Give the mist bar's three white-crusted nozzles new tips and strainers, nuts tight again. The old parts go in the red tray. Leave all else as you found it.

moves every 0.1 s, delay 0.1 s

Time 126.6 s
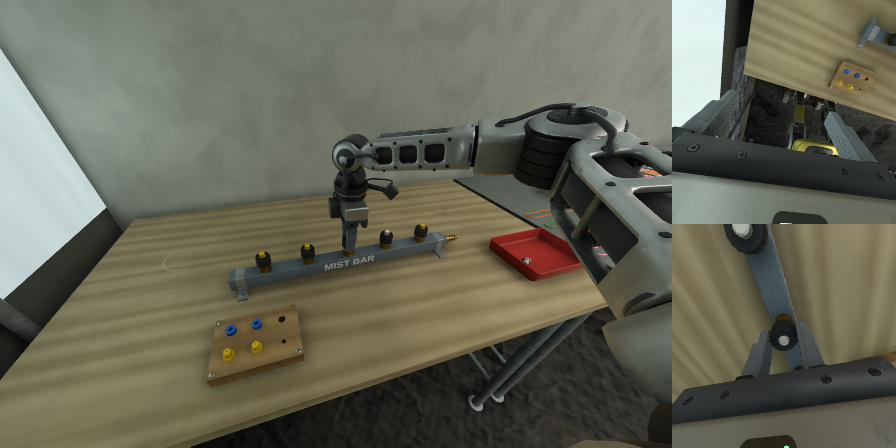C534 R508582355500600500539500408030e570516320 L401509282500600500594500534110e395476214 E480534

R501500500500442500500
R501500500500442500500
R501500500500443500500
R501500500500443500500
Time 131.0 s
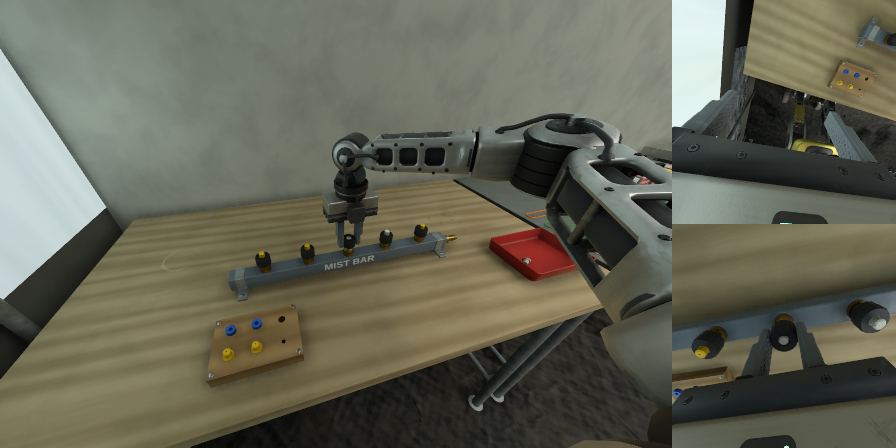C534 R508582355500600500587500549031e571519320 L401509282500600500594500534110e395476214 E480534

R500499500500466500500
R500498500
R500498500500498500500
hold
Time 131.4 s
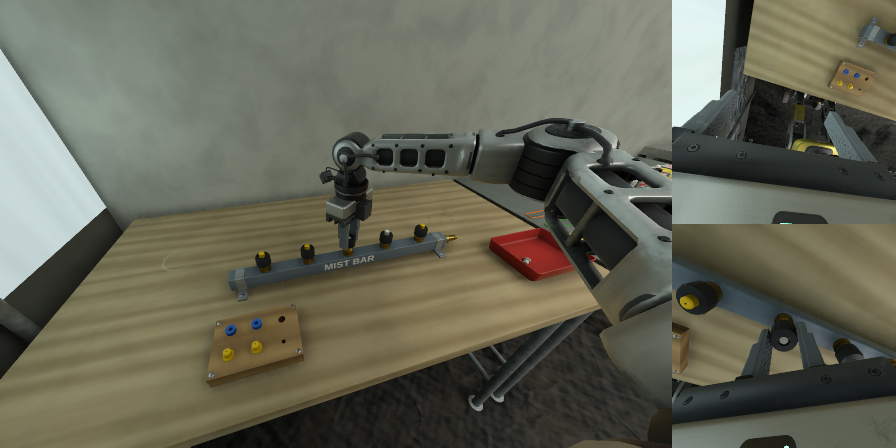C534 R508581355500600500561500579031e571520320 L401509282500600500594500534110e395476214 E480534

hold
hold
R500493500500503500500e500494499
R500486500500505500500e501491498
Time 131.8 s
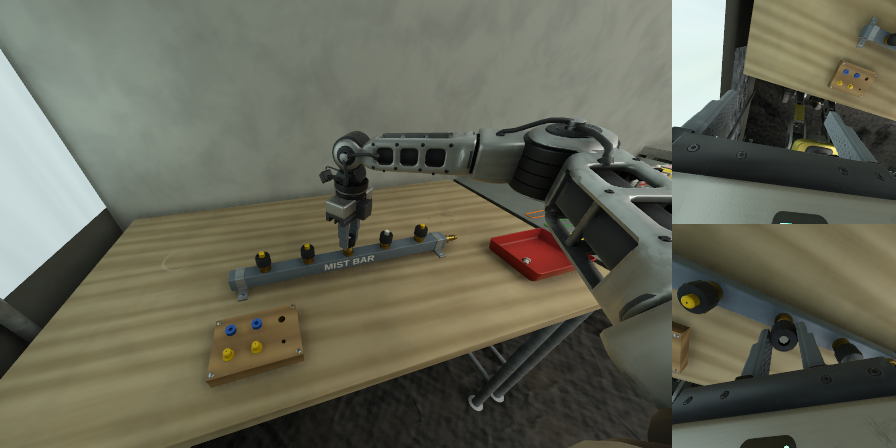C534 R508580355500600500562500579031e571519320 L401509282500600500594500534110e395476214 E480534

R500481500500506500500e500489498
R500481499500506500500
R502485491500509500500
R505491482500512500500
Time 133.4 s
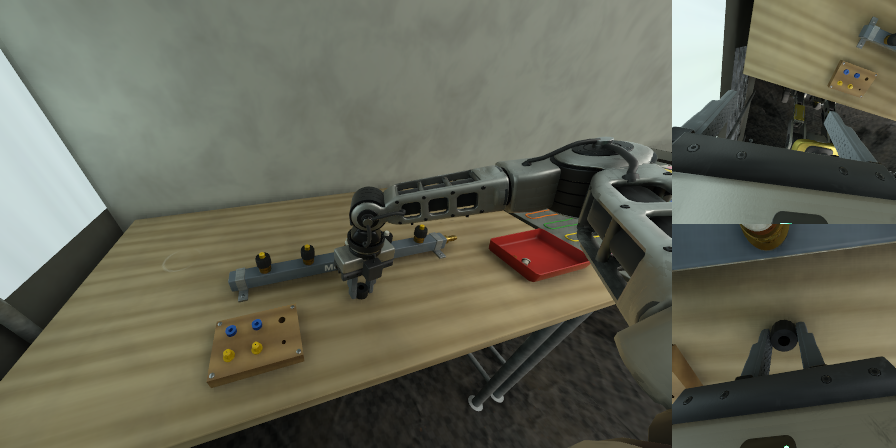C534 R514599332500600500592500538046e582524317 L401509282500600500594500534110e394477213 E480534

hold
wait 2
R500494500500501500500
R500487500
R500481500500502500500
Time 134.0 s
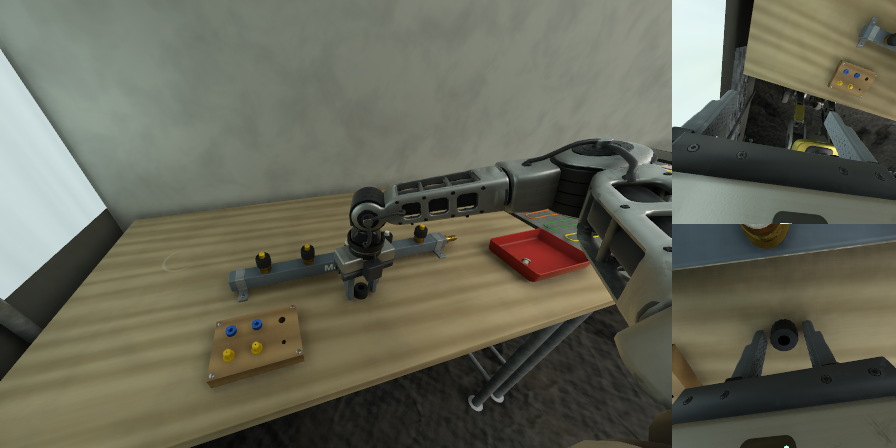C534 R514597332500600500593500537046e582523316 L401509282500600500594500534110e394477213 E480534

R500478502500502500486
R497472508500503500500
R495467517500505500500
R492467527500505500500
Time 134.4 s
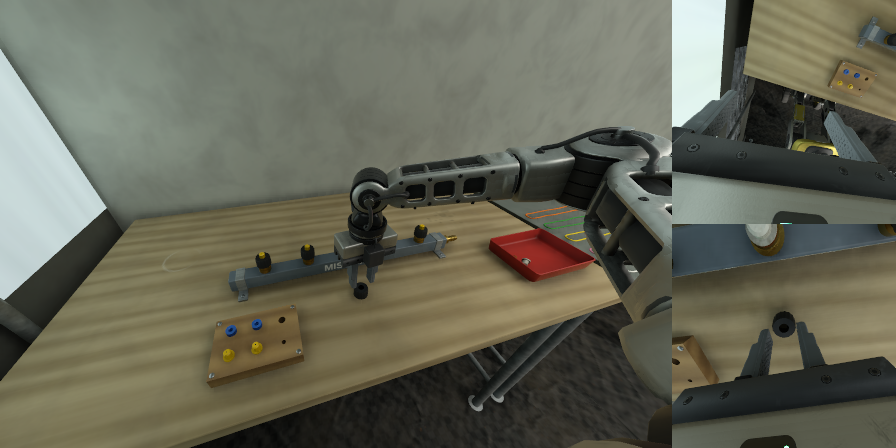C534 R514587334500600500594500534032e582519316 L401509282500600500594500534110e394477214 E480534

R490470535500505500500
R489476538500505500500
R490483537500505500500e477492506
R492495527501504500500
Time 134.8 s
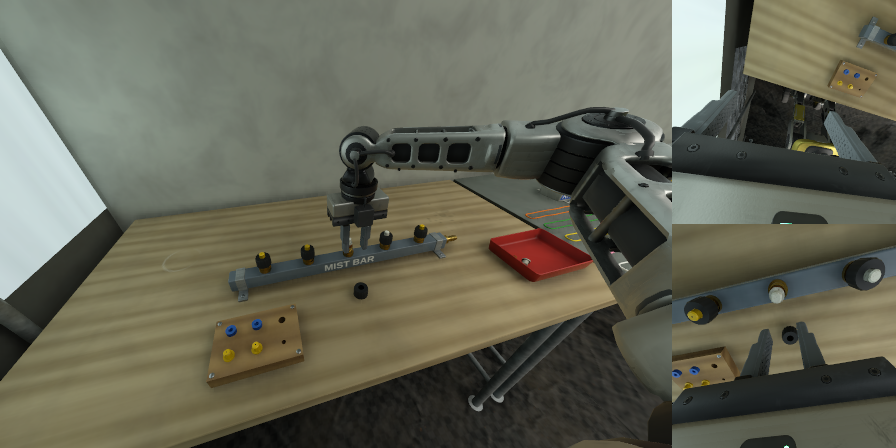C534 R510575349500600500597500526032e574515319 L401509282500600500594500534110e394477214 E480534

R496503516501503500500
R499505507
hold
hold
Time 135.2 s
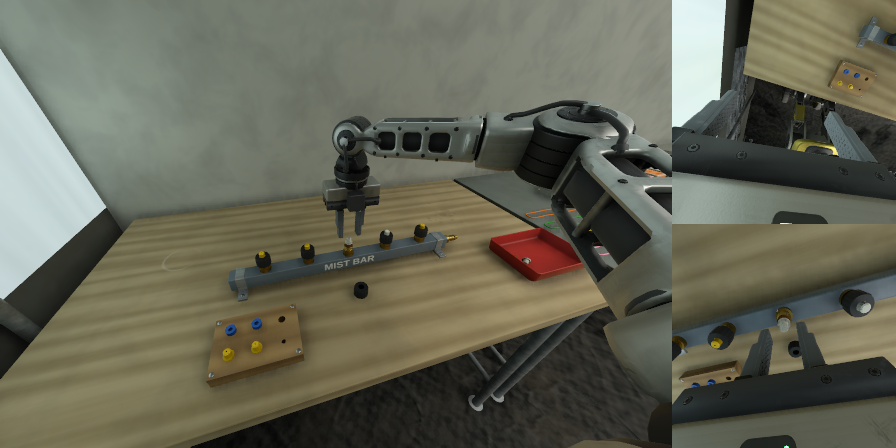C534 R508575355500600500597500523032e571515319 L401509282500600500594500534110e395476214 E480534

hold
R500507500
R500514500
R500517500
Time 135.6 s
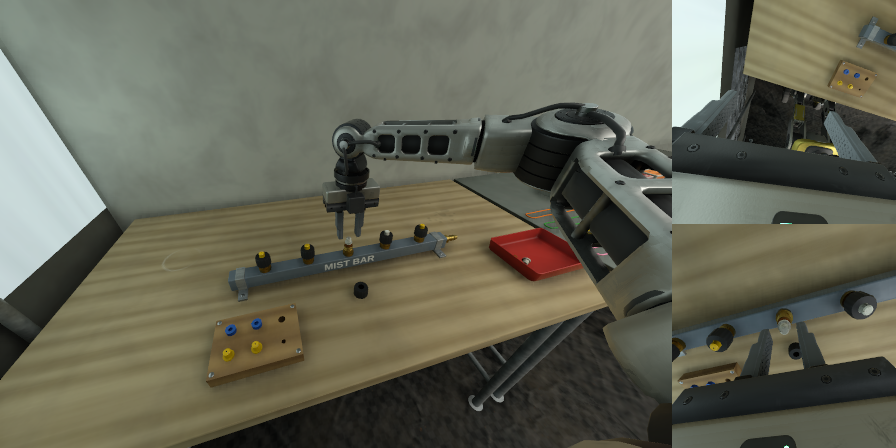C534 R508578355500600500597500523032e571516320 L401509282500600500594500534110e395476214 E480534

R500515500
R500510499
R500505499
R500501500
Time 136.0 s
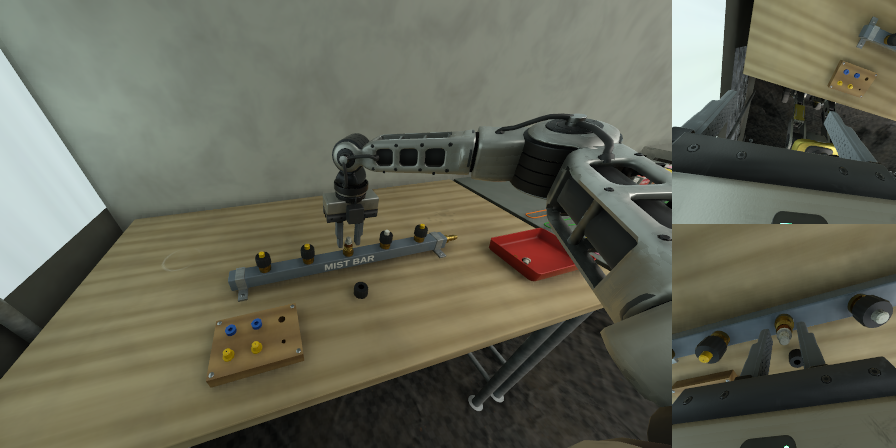C534 R508582355500600500597500523032e571518320 L401509282500600500594500534110e395476214 E480534

hold
R500500501500500500479
hold
hold
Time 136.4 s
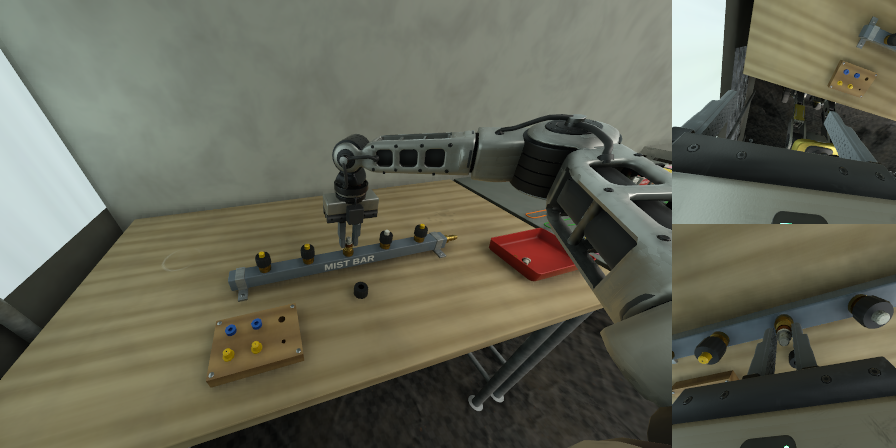C534 R508582355500600500597500523017e571519320 L401509282500600500594500534110e395476214 E480534

hold
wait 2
R500491500500501500500
R500483500500502500500
R500478500500503500500
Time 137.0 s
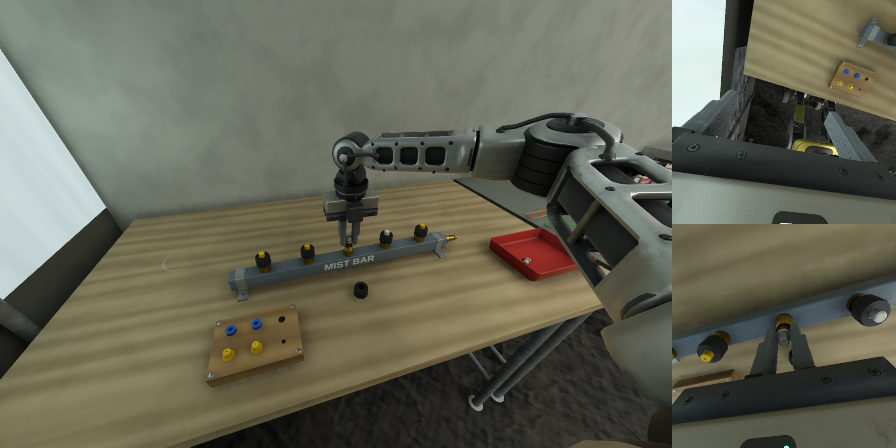C534 R508579355500600500598500521017e571517320 L401509282500600500594500534110e395476214 E480534

R502479500500503500500
R510479501501504500500
R522481502503505500500
R537489504504506501500
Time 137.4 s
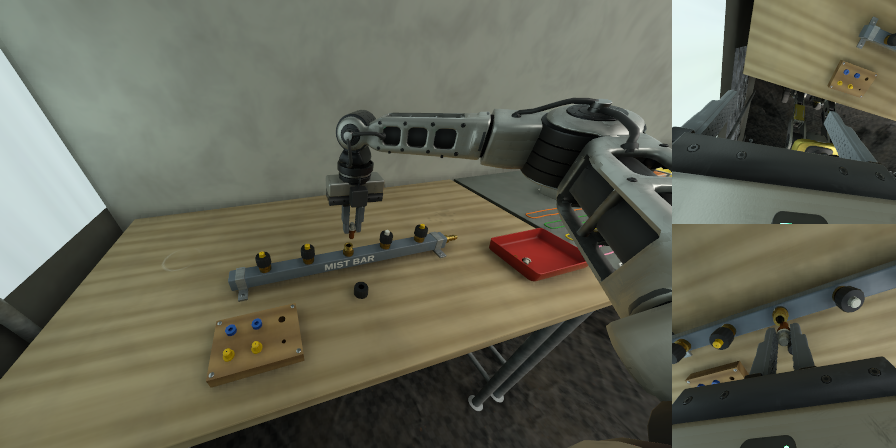C534 R513570355500600502599500516017e575514318 L401509282500600500594500534110e395476214 E480534

R549496506505506501500e541499482
R555500506505507500500
R556500506505507500500
R556501506504507500500
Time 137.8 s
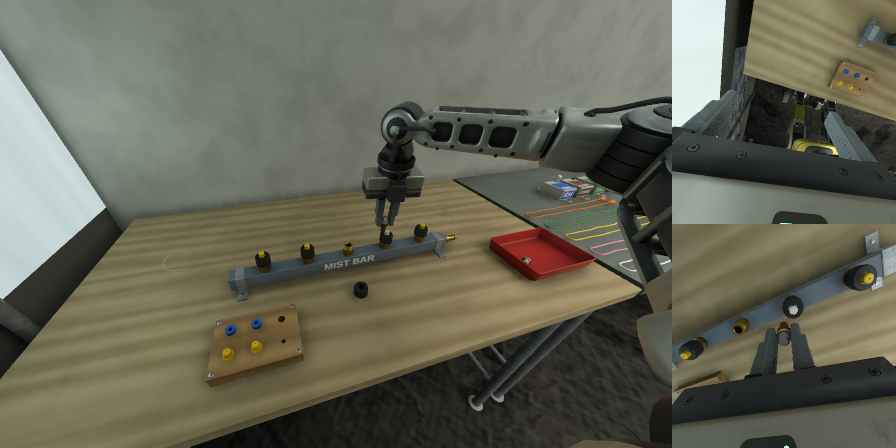C534 R534569358499599510600500506017e593515309 L401509282500600500594500534110e395476214 E480534

R556500506505507500500
R556500506505507499500
R555500506505507499500
R555503507505507499500
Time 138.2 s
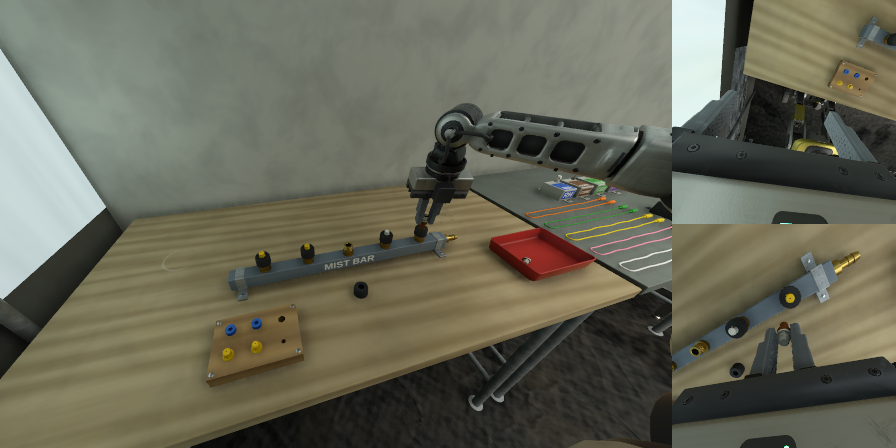C534 R558569360501599517600500496017e607520298 L401509282500600500594500534110e395476214 E480534

R556505507505507499500
R556507506505507499500
R555508506505507499500
R555508506505507499500
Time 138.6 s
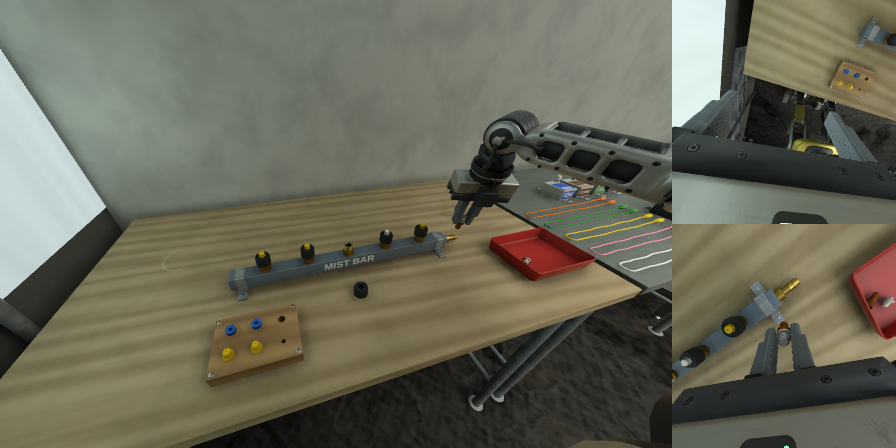C534 R582572363504597524599500485017e615525287 L401509282500600500594500534110e395476214 E480534

R556509506505508499500
R556509506505508499500
R555509506505507499500
R552508506505506498500
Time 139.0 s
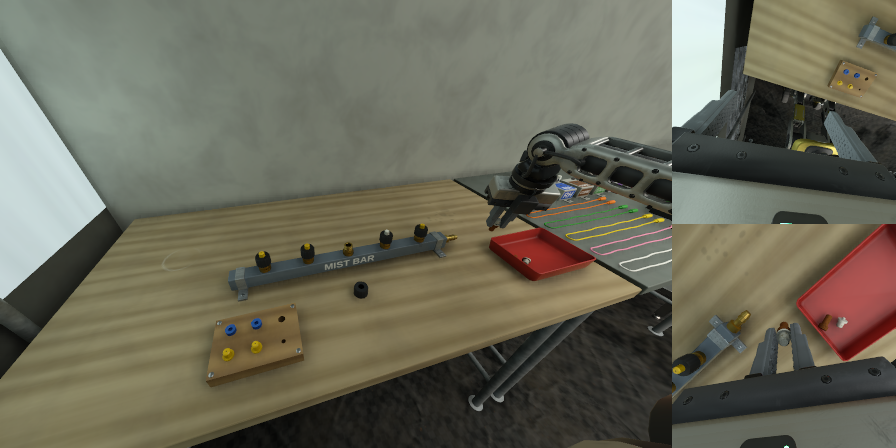C534 R605575365507595530597501475017e620529279 L401509282500600500594500534110e395476214 E480534

R548508505505506498500
R535510504504505499500
R520512502503504499500
R508508501
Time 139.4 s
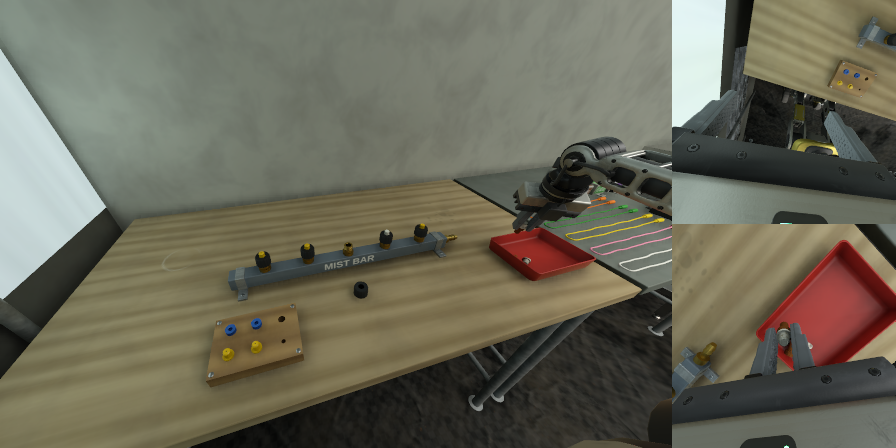C534 R621580367512593535595500468017e621530276 L401509282500600500594500534110e394476214 E480534

hold
hold
hold
R504505497
R509511495
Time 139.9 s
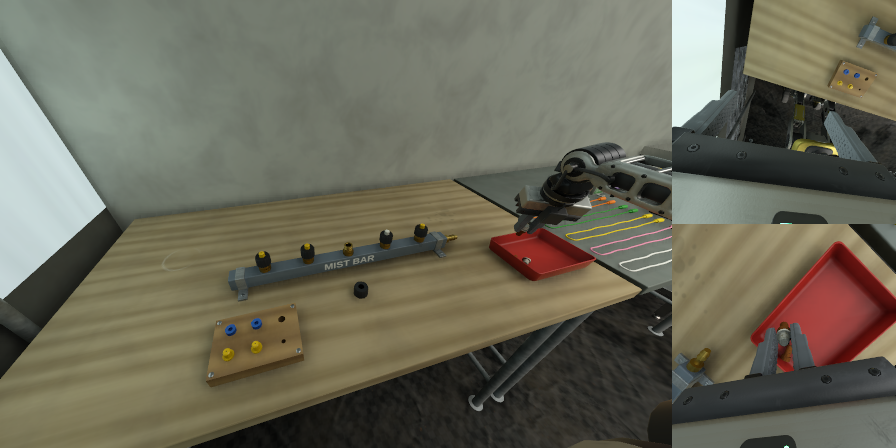C534 R622581366512593535594500467017e621530275 L401509282500600500594500534110e395476214 E480534

R511519494
R507523496
R503522498
R501516499
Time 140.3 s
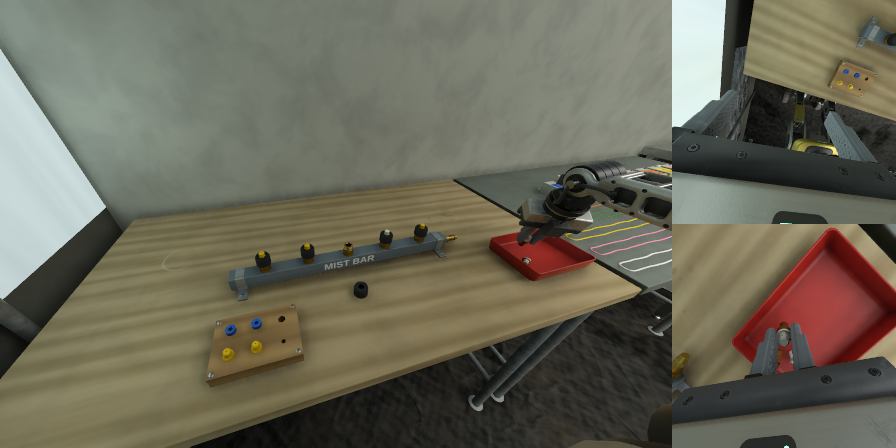C534 R625590365512593535594500467017e622531274 L401509282500600500594500534110e395476214 E480534

R500509500
hold
R500500500
hold
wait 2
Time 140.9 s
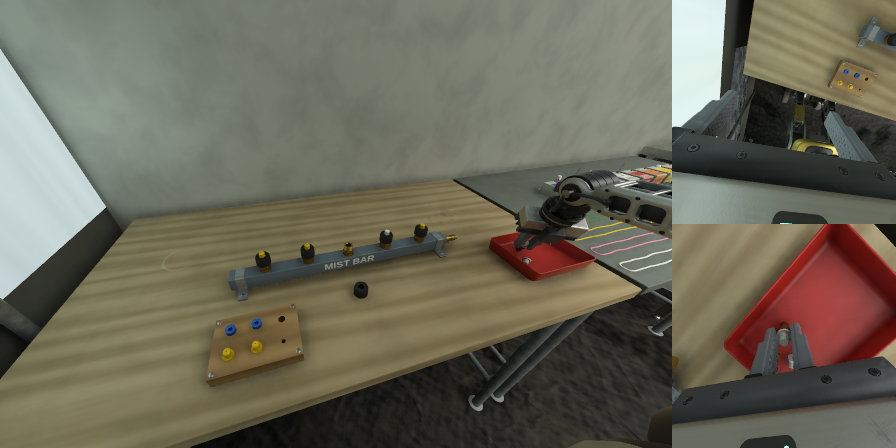C534 R625592365512593535594500467017e622531274 L401509282500600500594500534110e395476214 E480534

R500500500500500500512
hold
hold
hold
R500496500
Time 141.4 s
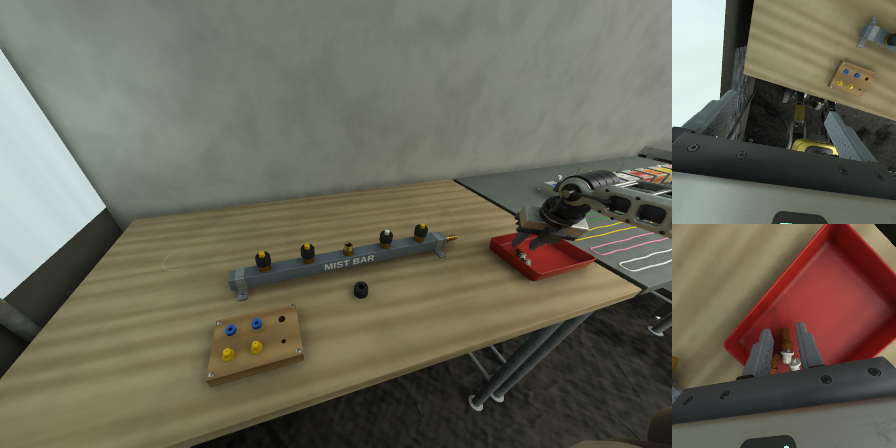C534 R625592365512593535594500467029e622531274 L401509282500600500594500534110e395476214 E480534

R500490500500499500500
R500484500
R500480500500498500500
R493479498499497500497
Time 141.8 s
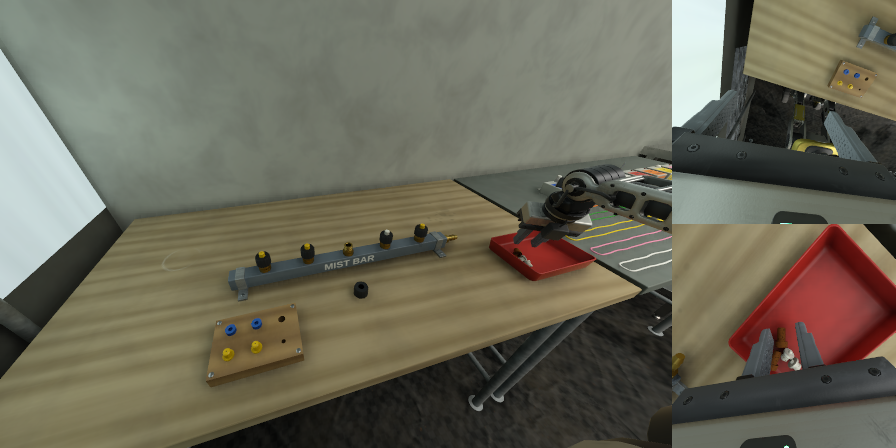C534 R625587365512593535595500468029e622531273 L401509282500600500594500534110e395476214 E480534

R480480492498496501500
R466486486497495501500
R456494482497495501500
R451500480497495501500
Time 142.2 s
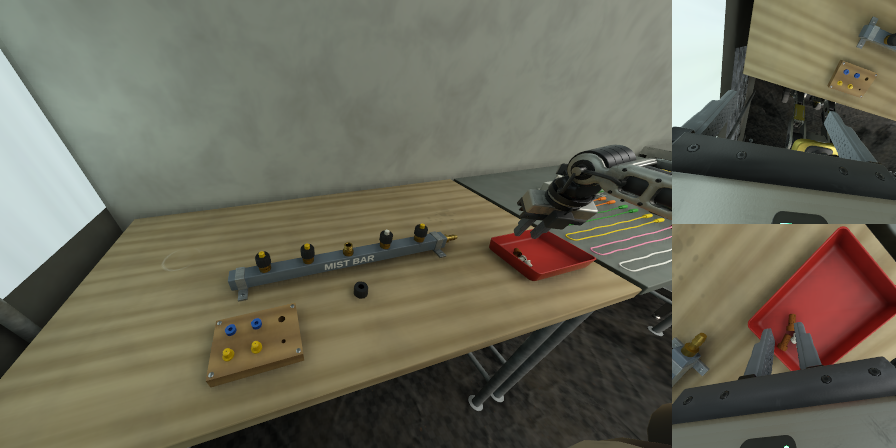C534 R615580360509594533597500475026e623531271 L401509282500600500594500534110e395476214 E480534

R449502479496495501500
R448502479496495501500
R448502479496495501500
R449503479496495501500
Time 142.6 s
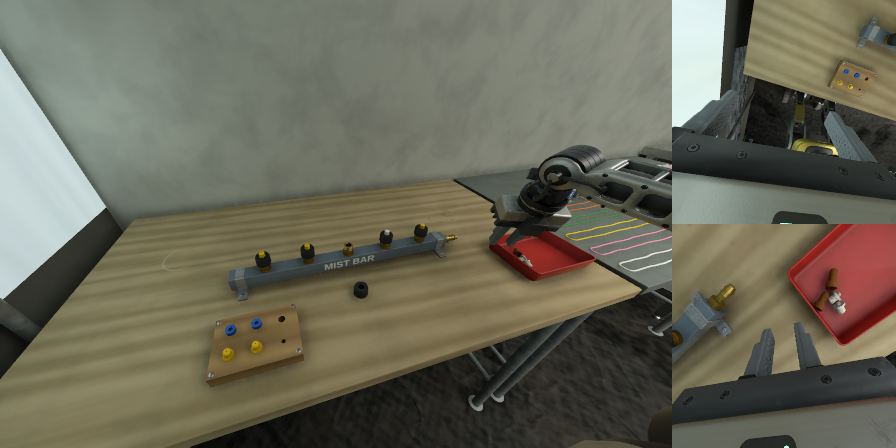C534 R593580352506595529598500481026e622530272 L401509282500600500594500534110e395476214 E480534

R450502479497495501500
R449501479497495501500
R449502478496495501500
R449502479496494500500
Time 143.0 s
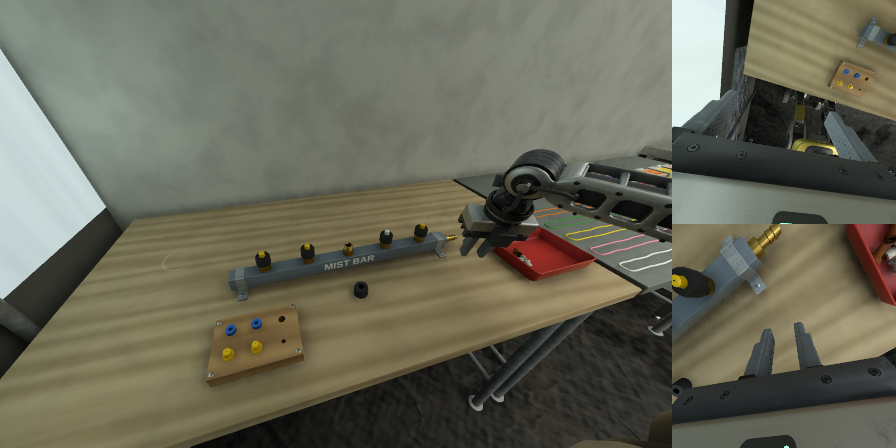C534 R572581343503597525599500489026e620529278 L401509282500600500594500534110e395476214 E480534

R450502479496494500500e486493528 Le500500500
R450502479496495501500e483490530
R450500479497495501500
R449502478496495500500
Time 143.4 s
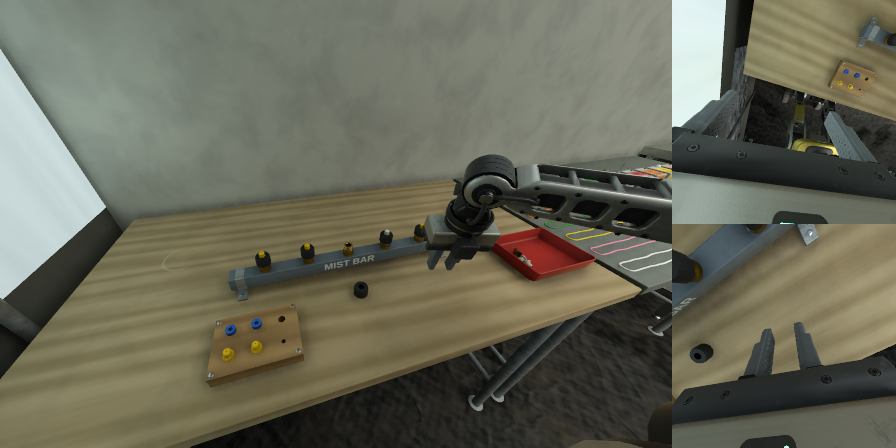C534 R550582334501598520600500496026e613526291 L401509282500600500594500534110e395476214 E480534

R449502479496495500500
R449502479496495501500
R449501479497494501500e460490534
R450501479497494500500
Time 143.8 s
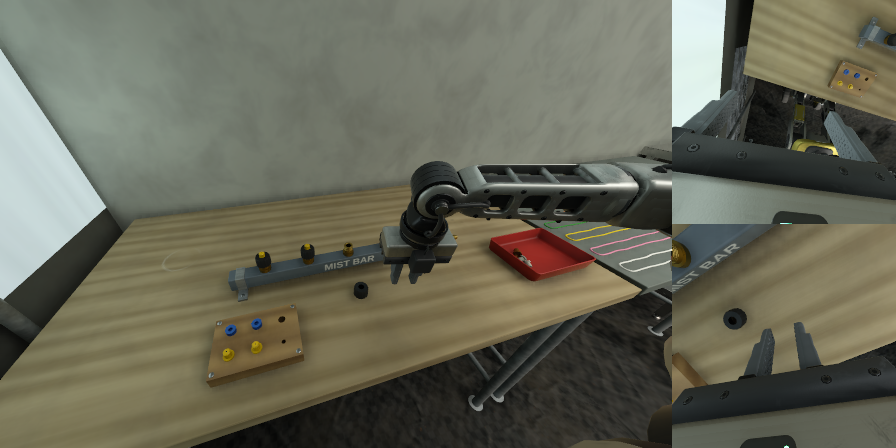C534 R529583325500599515600500504026e598523307 L401509282500600500594500534110e395477214 E480534

R450501479497495500500
R450501479496495500500
R450501479496495500500
R450501479497495500500e447497518
